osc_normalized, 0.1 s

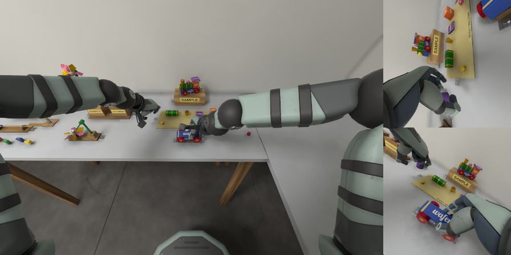R 502 6 44, 1 38 -93, 100 0 1, 17, tips 13 18 104, 13 56 105, 6 38 53, -8 36 47. L 601 185 46, 21 26 -94, -76 65 1, 22, tips 14 -15 90, 13 -64 91, 5 -37 62, -8 -34 55. Base. Head 0 47. Camera 135 1 473, 68 0 -73, 0 -100 0

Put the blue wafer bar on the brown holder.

[-0.001, 0.001, -0.013, 0.000, 0.000, 0.000, 0.96, 0.000, 0.000, 0.000, 0.000, 0.000, 0.000, 0.000, 0.000, 0.000, 0.000, 0.000, 0.000, 0.000, 0.000, 0.000, 0.000, 0.000, 0.000, 0.44, 0.000, 0.000, 0.000, 0.000, 0.000, 0.000, 0.000, 0.000, 0.000, 0.000, 0.000, 0.000, 0.000, 0.000, 0.000, 0.000, 0.000]
